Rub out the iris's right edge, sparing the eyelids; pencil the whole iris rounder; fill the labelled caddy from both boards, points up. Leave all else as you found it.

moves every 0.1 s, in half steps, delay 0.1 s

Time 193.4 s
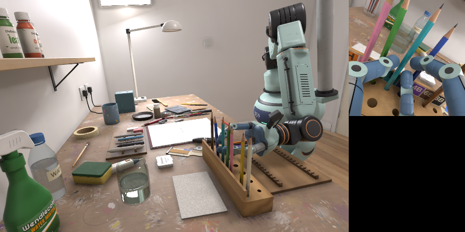C518 R528560364404501473473500596015t500480647i512507647m488507647e592484424

R515500503
R530498509502498499500
R546496518500492491500
R558494528498484479500
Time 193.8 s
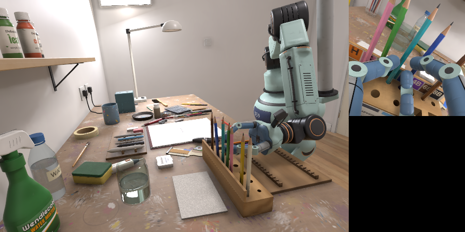C518 R532560366404503471471499596015t500481646i512507647m488507647e594483424

R553496535494474460500
R544500540492468443500
R543504547491470428500
R548506552491474419500
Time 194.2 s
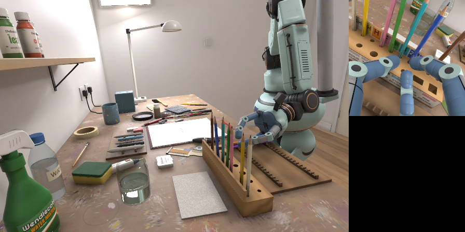C518 R544560373418531452455517588015t500480647i512507647m488507647e595464433

R554506555493480415500
R557508556498484415500
R551506550507490428500
R543504543515496442500
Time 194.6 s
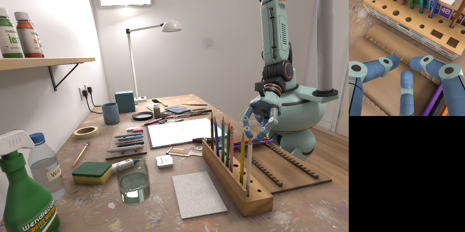C518 R557563384455568441463546581015t500480647i512507647m488507647e592443455

R541504535516496449500
R544508540528498451500
R552512556549498451500
R561510556560496459500
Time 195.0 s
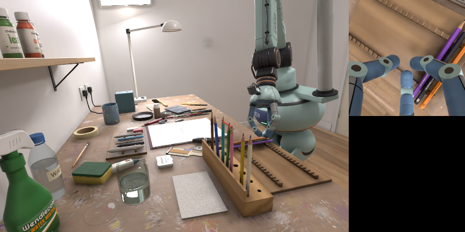C518 R568565394486588455479541588015t500480647i512507647m488507647e592437465

R558510553566496476500
R545510546565496490500
R527508533550498500500
R513504520532498505500
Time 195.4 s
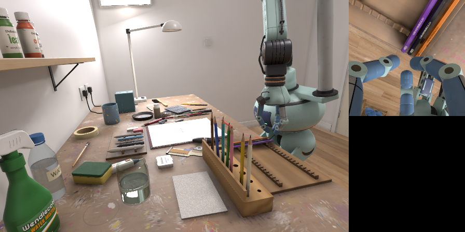C518 R580568406501600499481501598015t500480647i512507647m488506647e594438461

R506502511518498504500
R502500504
hold
hold
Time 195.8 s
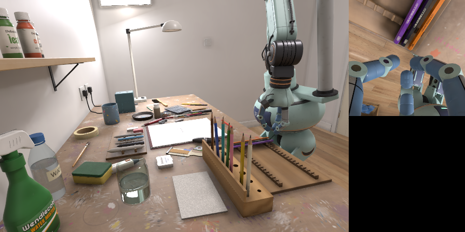C518 R581568409499599510480490597015t500480647i512507647m488507647e595440457

Rt500493500i493496497m496502500
hold
Ri493496497m496503500
Ri495497498
hold
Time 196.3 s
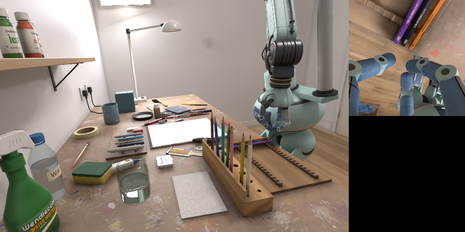C518 R581568409499599510480490597017t500474647i505503644m485508647e595440457

hold
hold
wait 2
R503508501493508499500
R503518501486514499500
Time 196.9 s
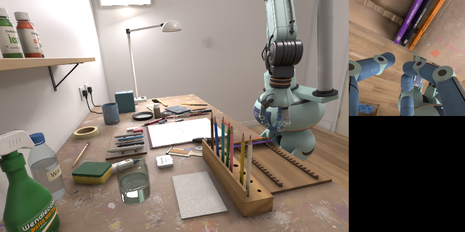C518 R581568409499599510480490597016t500474647i502501643m484510647e595440457

R502526504481520499500
R502530504478522498500
R498526501486514499500
R490518498
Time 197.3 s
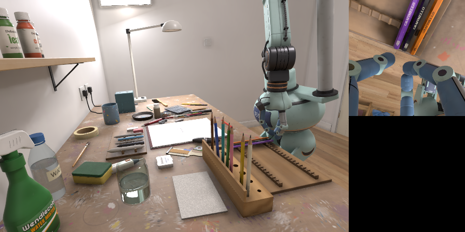C518 R582573409500600497493503600016t500473647i502501643m484510647e594440459

R487510498
R485504497
R485500497
R486500496
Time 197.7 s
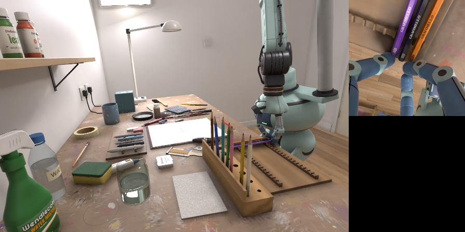C518 R579576408500600495495505600016t500473647i502501643m484510647e592441458

R490500494
R496500493
hold
hold
